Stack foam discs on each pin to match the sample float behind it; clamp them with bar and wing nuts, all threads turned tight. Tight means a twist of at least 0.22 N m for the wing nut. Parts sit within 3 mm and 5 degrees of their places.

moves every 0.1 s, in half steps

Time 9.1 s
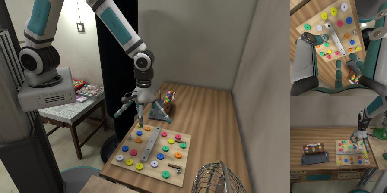C527 R499604400500600500520500598072t500448647i613464629m524533647r476533647l387464629e431467414

R493524507500522500500t500511500m496495500r504495500
R493524509500524500500t500511499m497496499r503496499
R493524509500524500500t500511499
R493522509500524500500t500506500
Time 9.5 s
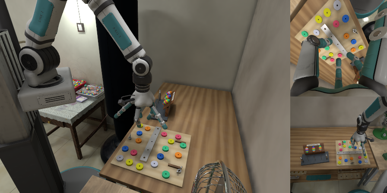C527 R498609402500600500537500593053t500461646i613464629m519526647r481526647l387464629e434469415

R493524509500524500500t500506498i498501502m495493498r505493498l502501502
R493524509500524500500t500501500i500499500m500499500r500499500l500499500
R493524507500522498500t500503500i500499500l500499500
R491524507500522500500t500504499i499500500m499498499r501498499l501500500
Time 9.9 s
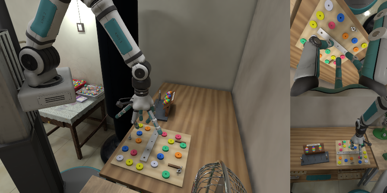C527 R497615404500600500553500585046t500466646i613463629m518524646r482524646l387463629e437470415

R491524509500524500500t500512495i496501503m493491496r507491496l504501503
R493522509500524500500t500500501i501500499m501502501r499502501l499500499
R493524509500524500500t500501500i501500499m500501500r500501500l499500499
R493524509500524500500t500495503i502500498m504506502r496506502l498500498
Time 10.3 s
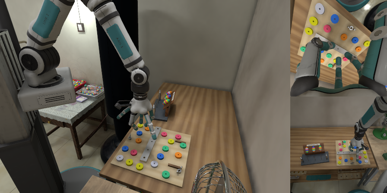C527 R496620406500600500565501576038t500472645i611463630m515521645r485521645l389463630e440473415

R493524509500524498500
R493524507500522498500m502503501r498503501
R493524507500522500500
R493522509500524500500
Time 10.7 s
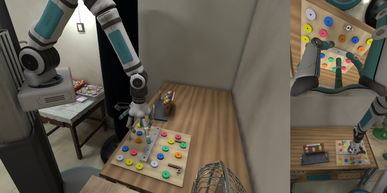C527 R495626408500600500579500561046t500469646i612464629m518525646r482525646l388464629e444475415

R493524509500524500500
R493524509500522498500
R493522507502522498500
R493518505502520500500
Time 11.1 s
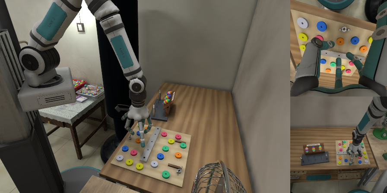C527 R493631410500600500589500546047t500469646i612464629m518525646r482525646l388464629e447478416

R493516505500518500500
R493512505500512500500
R495508503500508500500
hold
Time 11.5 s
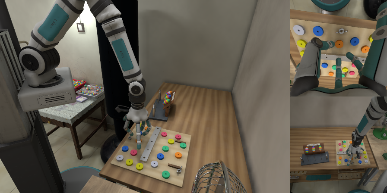C527 R492635411500600500593500537047t500469646i612464629m518525646r482525646l388464629e449480416

R498500500500502500500
hold
hold
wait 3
R496498499
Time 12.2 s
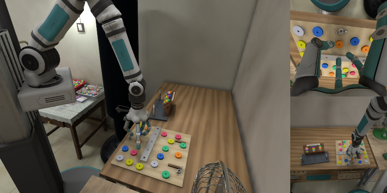C527 R492635411500600500593500536047t500469646i612464629m518525646r482525646l388464629e450480416

hold
hold
hold
R500514500
R502530500
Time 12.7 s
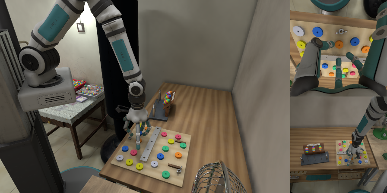C527 R492636411500600500593500536047t500469646i612464629m518525646r482525646l388464629e450481416

R502536502
R504530503
R500516502
R498504500
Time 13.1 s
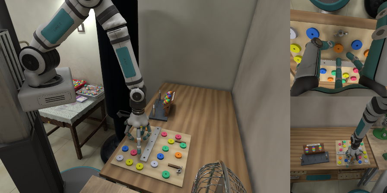C527 R493642412499600500593501536047t500469646i612464629m518525646r482525646l388464629e455485416

hold
hold
R500500500
R500504500
R498508500
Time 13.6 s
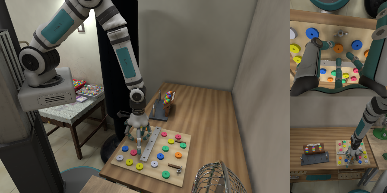C527 R493643412500600500593500536047t500469646i612464629m518525646r482525646l388464629e455486416

R498510500
R498510500
R498508500
R498508500
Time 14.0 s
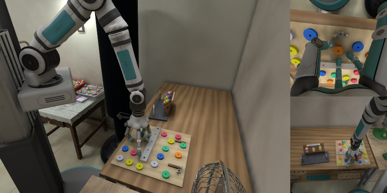C527 R493645412500600500593500536047t500469646i612464629m518525646r482525646l388464629e457488416

R498508500
R498510500
R498510498
R498508498
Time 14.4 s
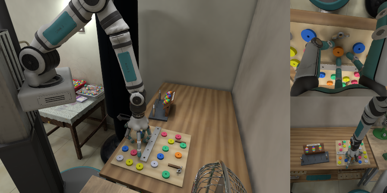C527 R493647412500600500593500536047t500469646i612464629m519525646r482525646l388464629e458489416

R498498500
Rm500500501
hold
hold
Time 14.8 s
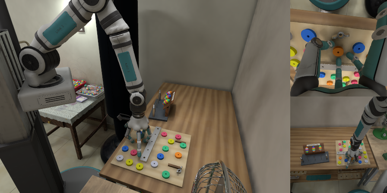C527 R493647412500600500593500536047t500468646i612464629m519525647r482526646l388464629e458489416

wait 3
R498500498t500501500m499498500r500499500
Rt500505500m497496500r502496500
Rt500508500r505494500
Rt500505500m497496500r503497500
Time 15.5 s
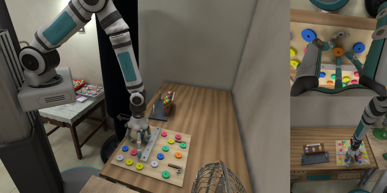C527 R493647412500600500593500536040t500473646i612464629m517523647r483523646l388464629e458489415

Rt500505500m497496500r503496500
Rt500503500m497496500r502496500
Rt500502499m499498499r501498499
Rt500505498i499500501m497496498r503496498l501500501
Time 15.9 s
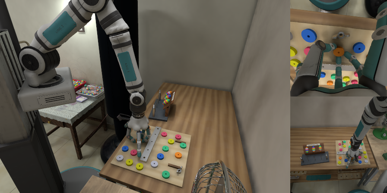C527 R493647412500600500593500536031t500477646i612464629m514519647r486519646l388464629e458489415

Rt500509496i497501503m495494497r505494497l503501503
Rt500509496i494502505m495494497r505493497l506502505
Ri494502505l506502505
R498498500i494502505l506502505
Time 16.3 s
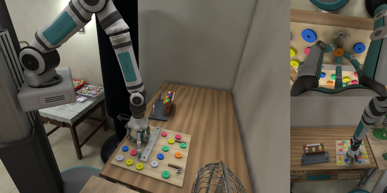C527 R493647412500600500593500536026t500480645i609465632m513517646r487518646l391465632e458489415

Ri494502505m496495497l506502505
Ri494502504r503494497l506502504
Ri494502504l506502504
R498494500t500503499i494502504m498498499r501497499l506502504
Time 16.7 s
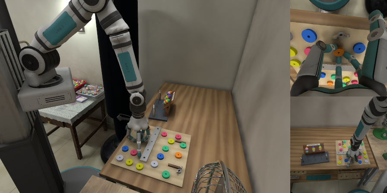C527 R493647412500600500593500536025t500480645i601467638m512517645r488517645l399467638e458489415

R500472502i494502504l506502504
R503448510500502498500i494502504l506502504
R514434542500512498500i493502504m498497499r502497499l507502504
R526432574500520500500
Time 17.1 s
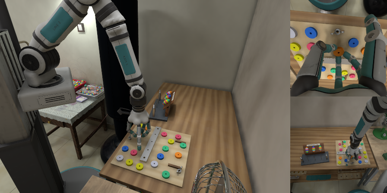C527 R495638416501600500595499532025t500480646i594470643m512517645r487517646l406470643e452482419

R537438598500526502500
R541446611500530500500t500504498r503497498
R543454615500530500500
R542460617502530500500
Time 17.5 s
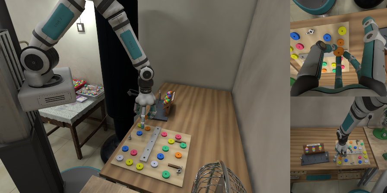C527 R503626439500600499599500512025t500480645i591470644m512517646r488517646l409470644e448478431

R544468619502532500500
R544478619502532500500t500503499i501500499r501498499l499500499
R544486617502532500500
R541492611502530498500i503499499l497499499
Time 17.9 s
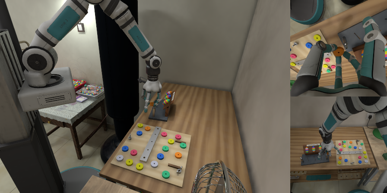C527 R513621465500600499599500488025t500480646i591471644m512517646r488517646l409471644e449482443

R532498587502524498500i503499499m499498499l497499499
R520500559502516500500i503499499l497499499
R510500528502508500500t500503499i502499499l498499499
Rt500502500i503499498m499499500r500499500l497499498
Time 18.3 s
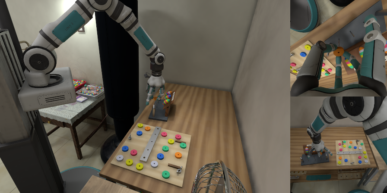C527 R518621480500600499597500475025t500480646i595469643m513517646r488517646l405469643e451487450

Ri504499497l496499497
Rt500502499i504499497l496499497
Rt500501499i504498497l495499497
Ri505498497m500499499r500500499l495498497
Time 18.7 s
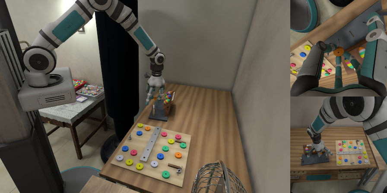C527 R518621479500600500597500475026t500479646i599468640m513517646r487517646l401468640e451487450

Ri505498497l495498497
R501498496t500501500i505499496m500500499r500501500l495498497
Ri504499497r501499500l496499497
Rt500502499i501500499m499499499r501498500l499500499
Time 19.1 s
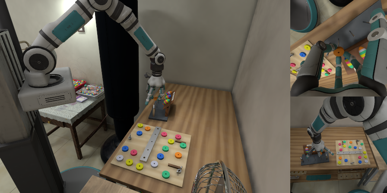C527 R519621479500600500597500475028t500479647i604466636m513518646r487518646l394465635e451487450

Ri499500501l499500499
Ri497501502
R498508498m499498500
R498526498i498501502l497499497
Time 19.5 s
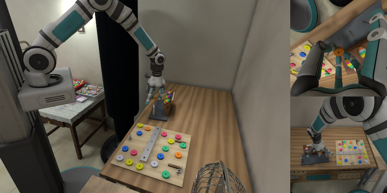C527 R519622479500600500597500475027t500479646i603467637m513518646r487518646l396467637e452488450

R498540498
R498544498r501498499
R498548498
R498558498
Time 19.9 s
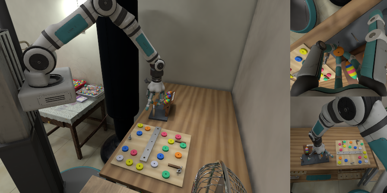C527 R519632479500600500597500475027t500479646i602467638m513517646r487518646l398467638e456493452

R498564498i501500499m499499499l495498496
R498562498500502498500i502499498r500499499
R498546498t500501500i501500499r500499500l497499498
R498522498t500499500i499500501m500500501r500500501l502501501
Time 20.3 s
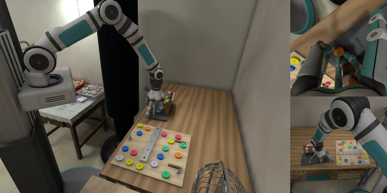C527 R519645479500600500597500474027t500479646i603467637m513517646r487518646l395466637e461502454

R500504498m501500500r500501500
R498500498t500499500i499500501m501501500r500501500
Rt500499500r499502500
Rt500498500m501502500l498499499
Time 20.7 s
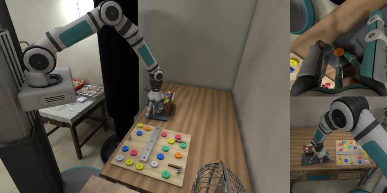C527 R519645479501600500597499474029t500478646i602467638m514518646r487519646l398467638e461502454

Rt500496500m502503500r497503500
Rt500496500m501502500r497503500l499500500
R498480498t500496500r497503500l502501501
R500454498m501501500r498503500
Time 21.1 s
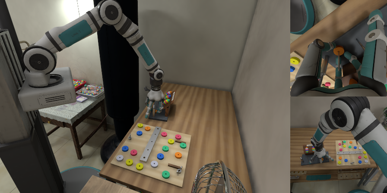C527 R519643479501600500597499474036t500473646i602467638m515520646r484522646l398467638e460501454

R500424498t500499500i504499497r500501500l497499497
R498406498t500499500i507498494m502502500r500501500l493497494
R496406487500490500500t500497500i508497493m502503500r499502500l492497494
R490420472500476502500i507498494l493498495
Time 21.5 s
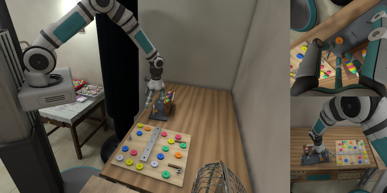C527 R518624478501600500598499479041t500471646i609465633m517522646r483523646l391464632e453489450

R485448449500460502500i505498496l495499496
R479478431500444500500l498499498
R475500420500434500500
R475508418498432500500m500501500
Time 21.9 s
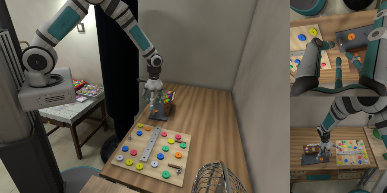C527 R513620463501600500598499522043t500470646i613463629m517523646r483524646l388463630e449482443

R475520418498432500500l499500499
R475534418500432502500
R473548420500434502500
R474560422498434500500
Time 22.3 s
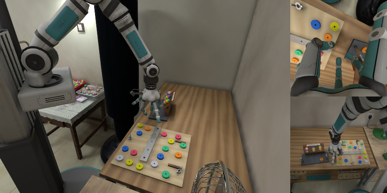C527 R509627447500600501579500562044t500470646i613463629m517524646r483524646l387464629e451482435

R479554433498444498500
R483542449500458500500
R488524470500476500500
R494508487498490500500
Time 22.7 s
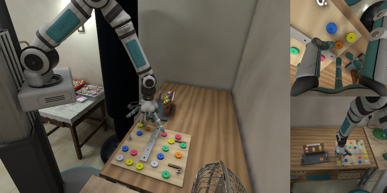C527 R505637436500600500554500584044t500470646i613463629m517524646r483524646l387463629e455486430

hold
R500498502
hold
R500512500
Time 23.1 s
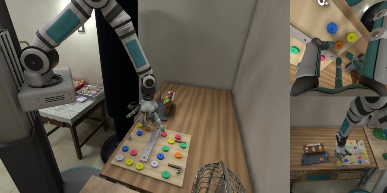C527 R505637436500600500554500584044t500470646i613463629m517524646r483524646l387463629e455486430

R500532500
R498542500t500503500m498497500r502497500
R498538500t500504500
R498526498m498497500r502497500
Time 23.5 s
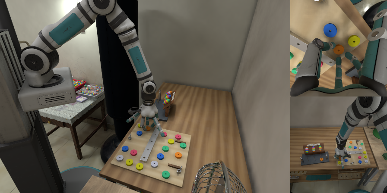C527 R505646436500600500554500584038t500473646i613463629m516522646r484522646l387463629e460491431

R498514498t500504500m498497500r502496500
R498504500t500504500m498497500r502497500
R498500500m498497500r502497500
Rr501499499l501500501
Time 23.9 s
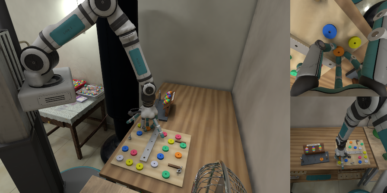C527 R505647436500600500554500584030t500477646i613463629m513519646r486519646l387463629e461493431

Rt500499500m501500500r500501500l500499500
Rm501500500r500501500
Rt500503499i499500501m498497499r502497499l501500501
Rt500508497i496501503m496494497r504494497l504502504
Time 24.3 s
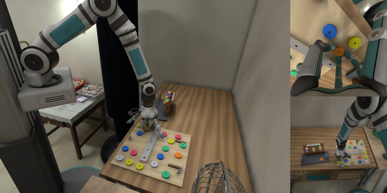C527 R505647436500600500554500584030t500477646i612463630m514518646r487519646l387463629e461493431

R498498500t500509496i493502506m495493497r505493497l507503506
Ri494502505l507503506
Ri494502505l506502505
R498498500t500507497i494502505m496495497l506502505
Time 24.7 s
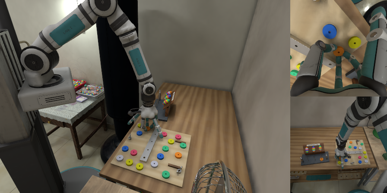C527 R505647436500600500554500584025t500480645i605466636m512516646r488516645l395466636e461493431

Ri494502505l506502504
R498492500i494502504l505502504
R500468502500502500500i498501502l503501502
R503442510500508500500t500505498l504501502
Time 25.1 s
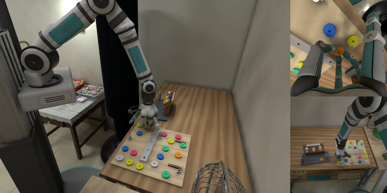C527 R506642437500600500555500583024t500480645i599468640m512516645r489516645l401468640e459491431

R508420533500522500500i498501501m496496498l501500501
R516410559500536500500i498501501m497497498r502496498l502501501
R523414580500550500500t500504498i498501501r502497499l503501502
R528430593502560500500i497501502m498498499l502501501
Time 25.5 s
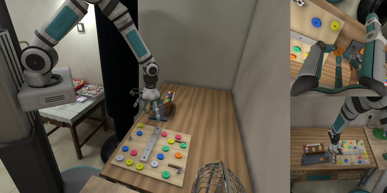C527 R510624451501600499578500563024t500480645i597469641m512516645r488516645l404469642e450481436

R529454599502564500500i496501502r502498499l502500501
R530476603502564500500t500503499
R530492603502566500500t500502499i499500501m498498499
R530500603502566500500i499500500r501498499
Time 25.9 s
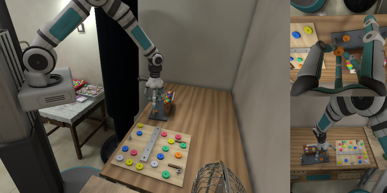C527 R516620474500600500598500518024t500480645i594469643m512516646r489516646l405469643e449484446

R529502601500566500500t500502499i500500499m499499499r501499499l500500499
R528502593500560500500t500501499i503499498l499500499
R522500572502548498500i502500498
R514500546502532498500t500503499i502500499m498498499r502498499
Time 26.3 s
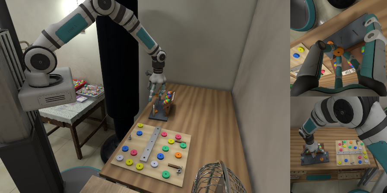C527 R522621492500600499598500478025t500479645i595469642m512516645r488517645l405469642e453492455

R505498521502516498500t500505498i498501501m497497498r503496498l501501501
Rt500507498i497501502m496495498r503495498l503501502
Rt500506498i496501502m497496498l504501502
Rt500504498i496501502r503496498
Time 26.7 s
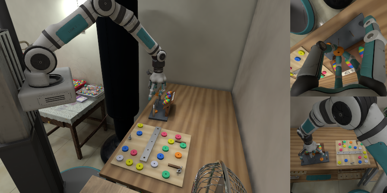C527 R522621494501600500597499474024t500480646i592470644m512516646r488516646l408470644e453493457

Rt500503499m498498499r502498499
Rt500501499i501500500m499499499r501499499
R501498496i504499498m499500500r500499500l496499498
Rt500500499i507498496m500501500r500499500l493498496
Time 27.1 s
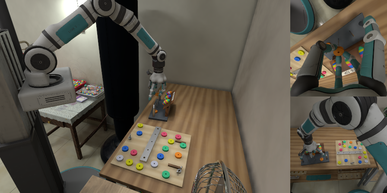C527 R523621494501600500597499474025t500480646i593470643m512517646r488517646l407470643e453493457

Ri508497495m500499500l491497495
Rt500501500i508497495r501499499l492498495
Rt500503499i504498497m498497499r502498498l496499497
Rt500504498i499500500r503497498l501500500
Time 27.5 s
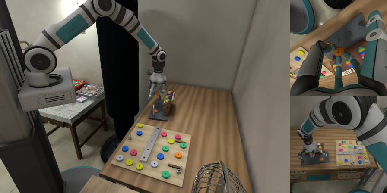C527 R523621494501600500597499474025t500479646i601467639m512516646r488516645l399467639e453493457

R498512498t500504499i496501502r502498499l504501502
R499530496t500503499m498498499
R501542496i498501502l503501502
R500542498t500502499i500500501m499499499r501498499l501500501
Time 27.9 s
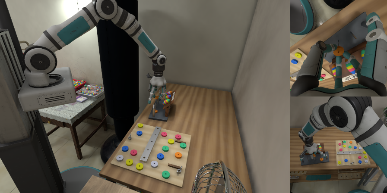C527 R523628494500600500597500474025t500480646i597468641m512516646r488517646l403468641e455496458

R498550498t500501500i502500499r500499500l498500499
R498562498i504499498m499500500l496499497
R500566498t500501500i505499496l494498496
R500560498t500500499i505498497m499500500r501500500
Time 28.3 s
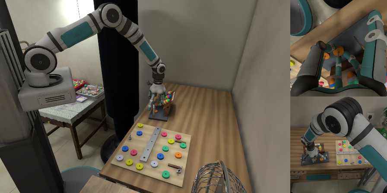C527 R523641494500600500597500474026t500479647i602467638m512517646r488517646l398467638e459504460

R498540498t500500499i500500499m500499500r501500500l499500500
R498518498t500501500i497501502r500500499l504501503
Rt500500501m501500500r499500500
Rt500499501m501501500r499501500l503501502
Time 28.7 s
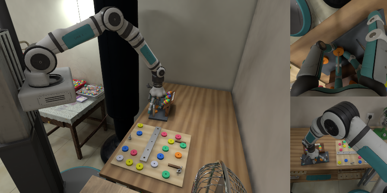C527 R523645494501600500597499474028t500479647i600468639m513517647r487518646l401468640e461508461

Rt500498500m501501499r499501500
Rt500496500m501502500r499502500
Rt500495500m502503500r498503500
R498496498t500495500
R500476498t500495501
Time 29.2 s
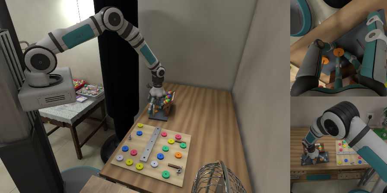C527 R522645494501600500597499474034t500474646i600468640m515520646r485520646l401468640e461508461

R501452496t500498500
R499426496i504499497l496499497
R499408496t500501500i508497494m500501500l491497493
R501400492i510497492l489496492
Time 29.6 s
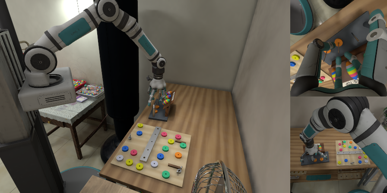C527 R523631493501600500597499474036t500473646i603467637m515520646r485521646l398467638e456498458

R505404480t500499500i509497493m502503500r498502500l491497493
R515424450t500497500i506498495m502503500r498503500l494498495
R524452414m502503500
R531478391i501500499l497499497
